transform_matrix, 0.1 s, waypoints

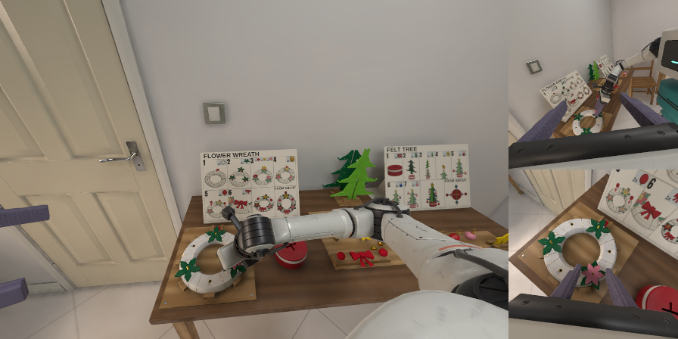R 461 -204 846, 47 -1 -88, -2 -100 0, 59. L 437 97 1164, 3 -96 -28, -100 -2 -3, 128. Base. Head -36 30. Camera 143 -53 1364, 70 -51 -50, -59 -81 0
right matrix: 0.881 -0.024 0.473 0.461 -0.021 -1.000 -0.011 -0.204 0.473 -0.001 -0.881 0.846; gripper: 0.059
left matrix: -0.019 -0.999 0.026 0.437 -0.281 -0.020 -0.959 0.097 0.959 -0.026 -0.281 1.164; gripper: 0.128
base: 0.000 0.000 0.000
head: -0.627 0.525

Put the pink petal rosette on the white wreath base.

right matrix: 0.879 -0.025 0.475 0.461 -0.024 -1.000 -0.009 -0.204 0.475 -0.003 -0.880 0.843; gripper: 0.056
left matrix: -0.019 -0.999 0.026 0.437 -0.281 -0.020 -0.959 0.098 0.959 -0.026 -0.281 1.165
head: -0.625 0.526
